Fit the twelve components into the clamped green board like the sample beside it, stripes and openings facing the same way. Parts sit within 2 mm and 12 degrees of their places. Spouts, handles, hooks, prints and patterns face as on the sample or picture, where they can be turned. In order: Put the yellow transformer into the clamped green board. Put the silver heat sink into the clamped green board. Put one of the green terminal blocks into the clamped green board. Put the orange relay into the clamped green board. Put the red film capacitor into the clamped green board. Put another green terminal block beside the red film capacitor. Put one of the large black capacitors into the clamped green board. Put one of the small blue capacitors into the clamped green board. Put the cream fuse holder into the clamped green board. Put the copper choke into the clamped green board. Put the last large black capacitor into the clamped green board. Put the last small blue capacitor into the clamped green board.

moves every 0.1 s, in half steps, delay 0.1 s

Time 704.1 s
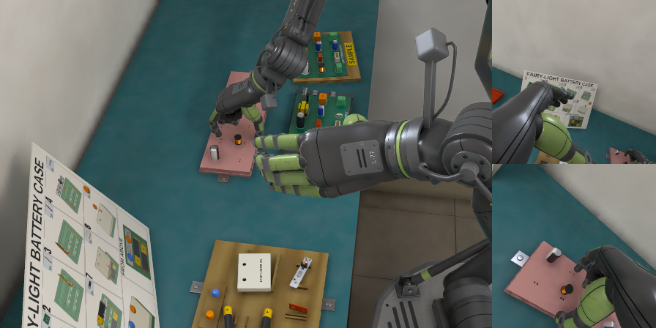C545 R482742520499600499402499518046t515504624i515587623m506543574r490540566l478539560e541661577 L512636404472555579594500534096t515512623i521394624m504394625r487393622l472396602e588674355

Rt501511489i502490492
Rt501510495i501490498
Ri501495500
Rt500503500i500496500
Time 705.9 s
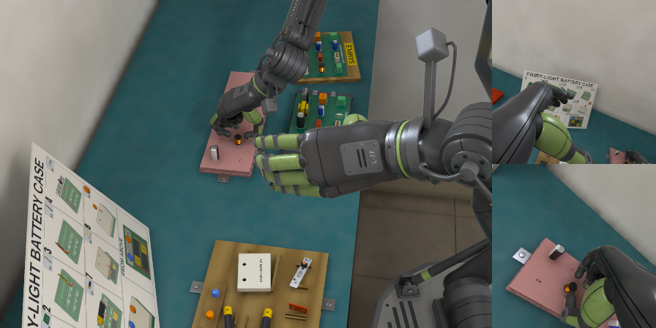C545 R482745520499600499402500518014t518526606i517567607m506543575r490540566l478539560e540663577 L512636404472555579594500534096t515512623i521394624m504394625r487393622l472396602e588674355

R501516502
R501512502
hold
hold
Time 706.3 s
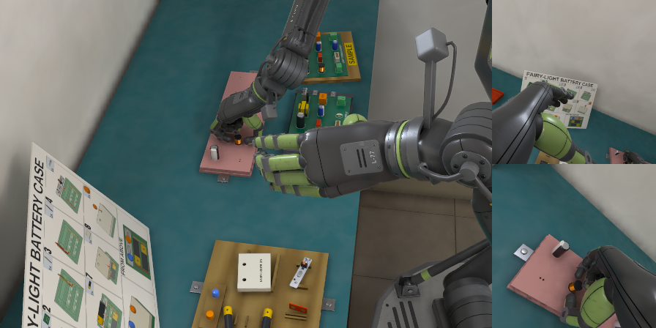C545 R482748520499600499402500518014t518526606i517567607m506543575r490540566l478539560e540665576 L512636404472555579594500534096t515512623i521394624m504394625r487393622l472396602e588674355

hold
hold
hold
hold
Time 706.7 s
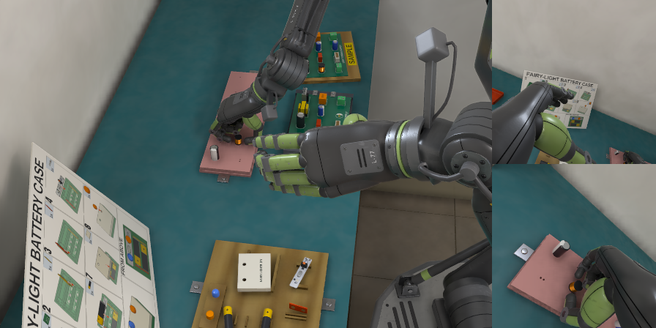C545 R482748520499600499402500518014t518526606i517567607m506543575r490540566l478539560e540665576 L512636404472555579594500534096t515512623i521394624m504394625r487393622l472396602e588674355

R502500500
R502502500
R501504502
R502504500
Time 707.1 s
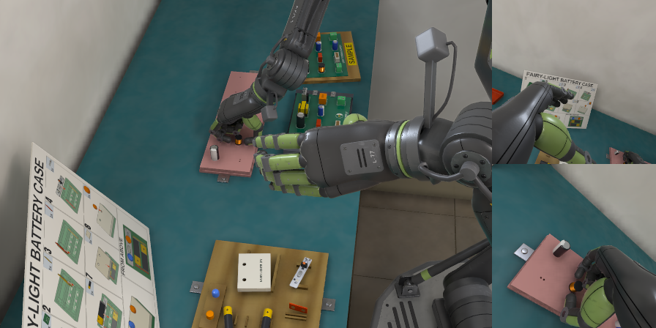C545 R482749520499600499402499518014t518526606i517567607m506543574r490540566l478539560e540665576 L512636404472555579594500534096t515512623i521394624m504394625r487393622l472396602e588674355

R504506501
R502498500
Rt499500500m499500500
Ri499501501
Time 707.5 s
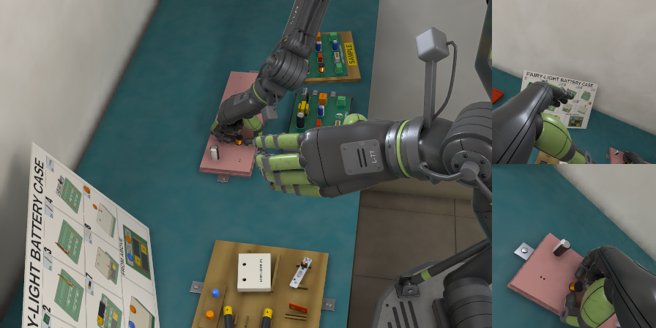C545 R482749520499600499402500518014t518526606i517568607m506543575r490540566l478539560e540666576 L512636404472555579594500534096t515512623i521394624m504394625r487393622l472396602e588674355

Ri500500501
hold
Rm501500500
hold
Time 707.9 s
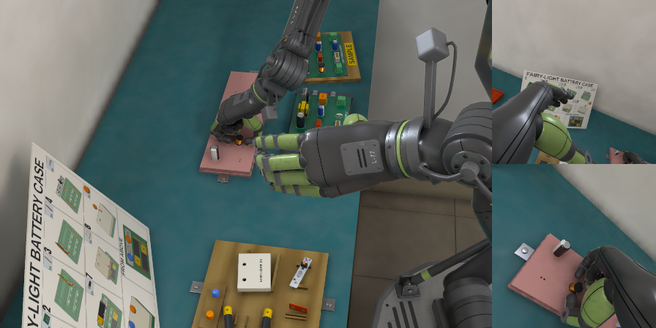C545 R482749520499600499402499518014t517526606i517568608m506543575r490540566l478539560e540666576 L512636404472555579594500534096t515512623i521394624m504394625r487393622l472396602e588674355

Rt501501500i500499500
Rt500505500i500495500
R502500500
Rt500504500i500495500
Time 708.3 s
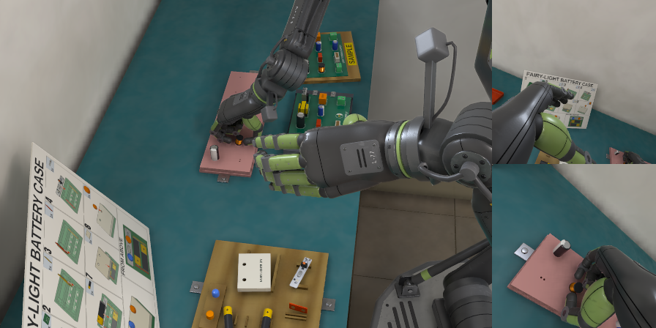C545 R482749520499600499402499518011t517528606i518565607m507543575r490540566l478539560e540666576 L512636404472555579594500534096t515512623i521394624m504394625r487393622l472396602e588674355

Rt500497500i500495500
hold
Ri500496500
Rt500503499i500498499m500500499r500500499
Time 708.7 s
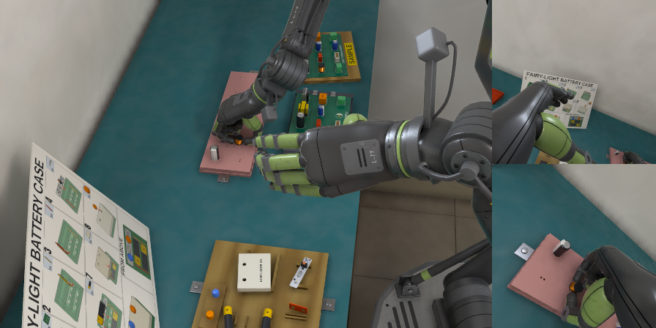C545 R482749520499600499402499518009t517527606i518560607m507544574r490540566l478539560e540666576 L512636404472555579594500534096t515512623i521394624m504394625r487393622l472396602e588674355

Rt501511497i501492496m500500497r500500497l500501498
R504500501t502519492i503486491l501500497
Rt502518491i503485490m500500497r500500497l501501497
Rt502514493i503488493m500500497r500500497l501501498
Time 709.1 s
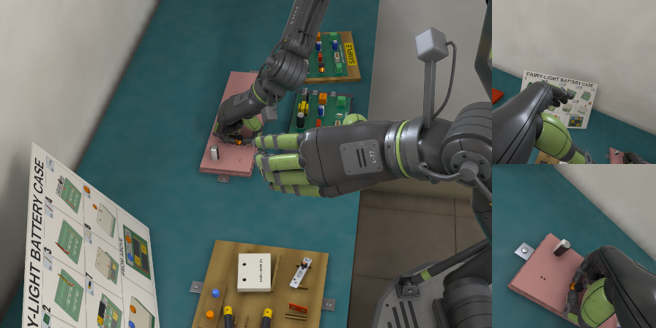C545 R482749520499600499402500518003t517532605i519557606m507544572r490540564l479539557e540666576 L512636404472555579594500534096t515512623i521394624m504394625r487393622l472396602e588674355

Rt502512494i502489494m500500497r500500497l501501498
Rt501511494m500500497r500500497l500500498
Rt501508496i502491496m500500497r500500497l500500498
R500500502t500504497i501494497m500500497l500500498
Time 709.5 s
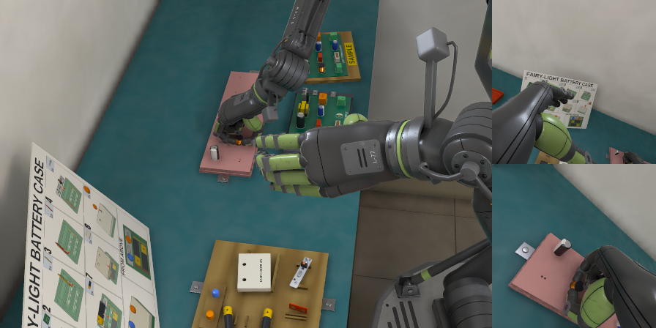C545 R482749520499600499402499518002t518533606i519558606m507544568r490540560l479540555e540666576 L512636404472555579594500534096t515512623i521394624m504394625r487393622l472396602e588674355

Rt500503497m500500497r500501497l500501498
Rt500505496i501493496m500500497l500501498
R500500502t501506496i502491496m500500497l500501498
Rt501508495i502489494m500501498r500501499
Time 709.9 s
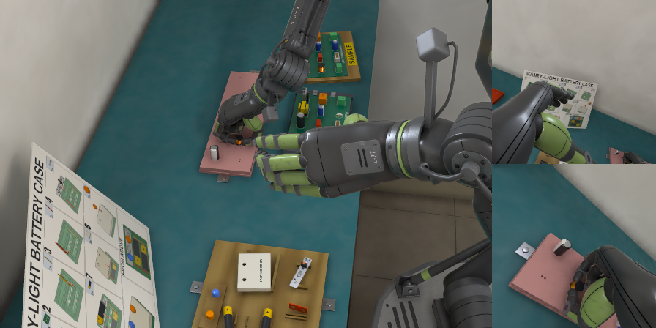C545 R482749520499600499402499518003t518533606i519558606m507544564r490541557l478541552e540666576 L512636404472555579594500534096t515512623i521394624m504394625r487393622l472396602e588674355

Rt501510494i502488493
Rt501512493i503486492r500501499
Rt501513492r499501499
hold
Rr499501499
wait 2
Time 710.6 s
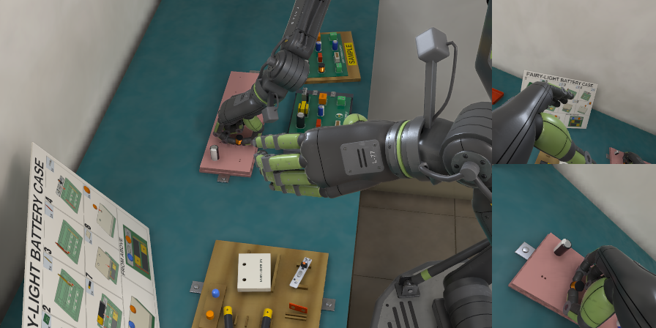C545 R482749520499600499402499518003t518534605i519558606m507545563r489543556l478542551e540666576 L512636404472555579594500534096t515512623i521394624m504394625r487393622l472396602e588674355

Rt501515491i503484491r500501500
Rt502516490i504483489
Rt502520488i504480488
hold
Ri504480488
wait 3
R501498502
hold
R502496500
Rt502518489i504481489
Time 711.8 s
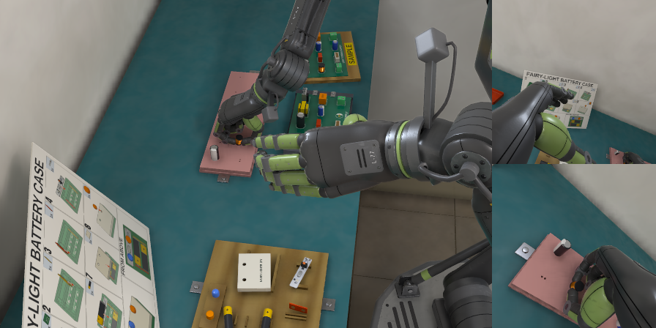C545 R482749520499600499402499518002t518534606i519557607m507545563r490543556l478542551e540666576 L512636404472555579594500534096t515512623i521394624m504394625r487393622l472396602e588674355

R504496501t502517489i504482489
Rt501513492i503485492m500500499r500501499l500501499
Rt500509495i502489495
Rt500508495r500500499
Rt500509494i502488494
Rt501510494
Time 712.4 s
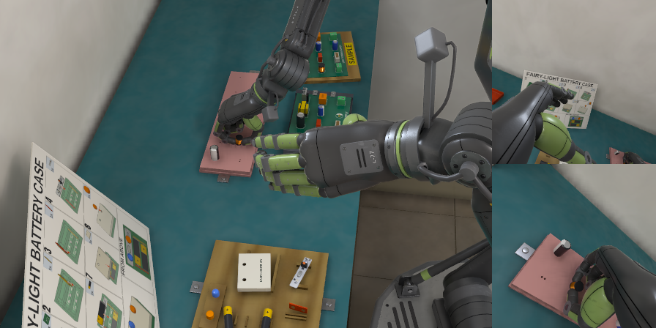C545 R482749520499600499402499518003t517534607i518558608m507545562r490544555l478542550e540666576 L512636404472555579594500534096t515512623i521394624m504394625r487393622l472396602e588674355

Rt501512492i503486491m500500501l501499501
Rt501514491i503484490r500500501
Rt502518489i504481488
R502496500t502519487i504480486
R502494500t502520487i504479486
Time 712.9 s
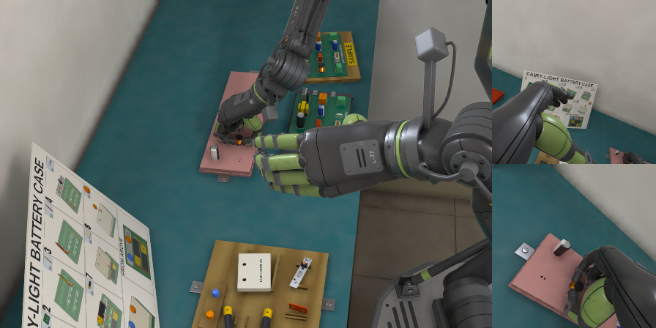C545 R482749520499600499402499519002t517534606i519557608m507545563r490543556l478542551e540666576 L512636404472555579594500534096t515512623i521394624m504394625r487393622l472396602e588674355

R501492502
hold
R501492502
hold
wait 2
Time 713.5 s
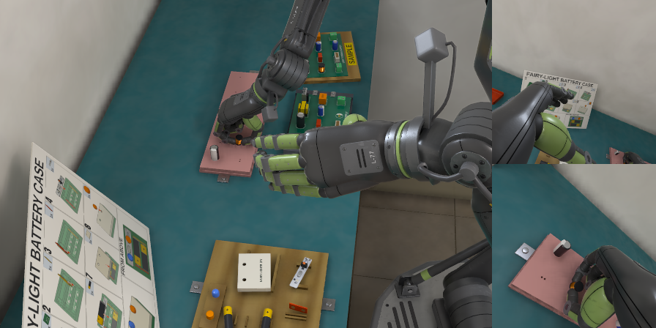C545 R482749520499600499402500518002t517534607i518557608m507545563r490543556l478542551e540666576 L512636404472555579594500534096t515512623i521394624m504394625r487393622l472396602e588673355

hold
R501490502
hold
R500488502
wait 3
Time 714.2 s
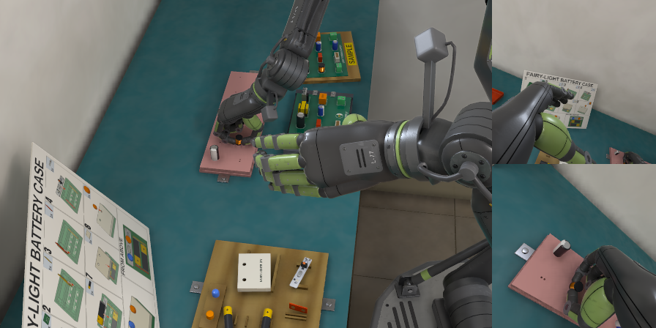C545 R482749520499600499402500518002t517534607i518557609m507545563r490543556l478542551e540666576 L512636404472555579594500534096t515512623i521394624m504394625r487393622l472396602e588673355

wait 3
R502486500
hold
R502484500t502521485i505479483
hold
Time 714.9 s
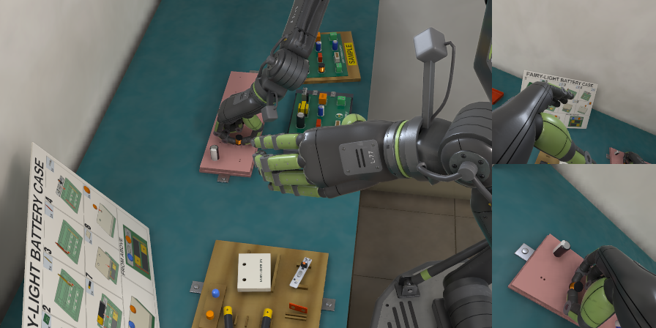C545 R482748520499600500402500518002t517534607i518557609m507545563r490543556l478542551e540666576 L512636404472555579594500534096t515512623i521394624m504394625r487393622l472396602e588673355

R502484500
hold
hold
hold
hold
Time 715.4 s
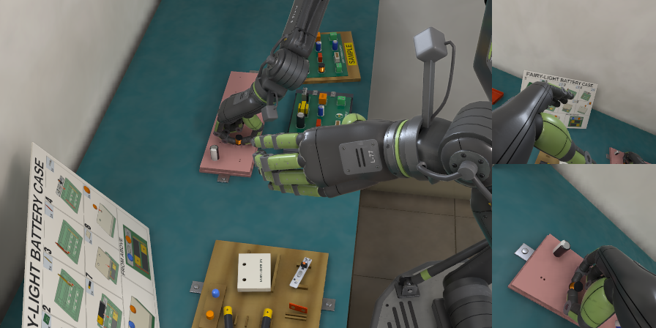C545 R482748520499600499402500519002t517534607i518557609m507545563r490543556l478542551e540666576 L512636404472555579594500534096t515512623i521394624m504394625r487393622l472396602e588673355

R502482500
hold
R502480500
hold
hold
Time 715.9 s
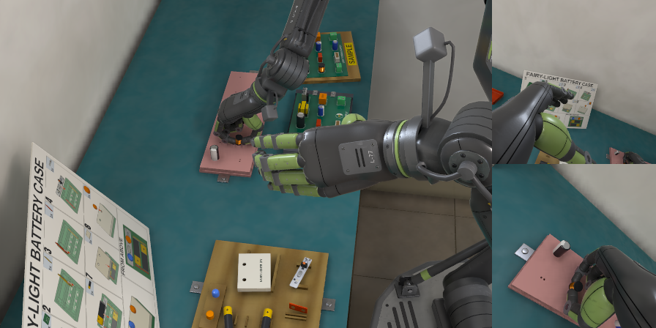C545 R482748520500600499402500518002t517534607i518557610m507545563r490543556l478542551e540665577 L512636404472555579594500534096t515512623i521394624m504394625r487393622l472396602e588673355

R502480500
hold
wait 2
R504480499500500506500
R504480499501500513500
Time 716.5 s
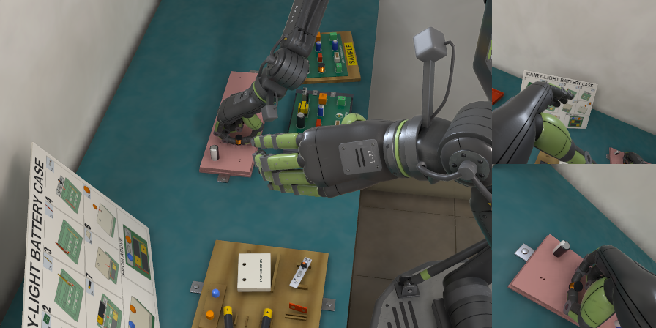C545 R482748520500600499402500518002t517534607i518557610m507545563r490543556l478542551e540665577 L512636404472555579594500534096t515512623i521394624m504394625r487393622l472396602e588673355

R507482498503500513500
R507480498503500513500
hold
hold
